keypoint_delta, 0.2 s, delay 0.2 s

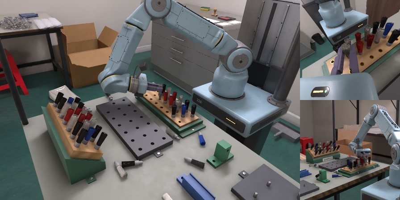R 51 424 760, 98 19 7, 8 -2 -100, 14. Base. Camera 1307, 2 53 85, 100 -3 0

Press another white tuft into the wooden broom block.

R500502499501501487499502515 B500500500
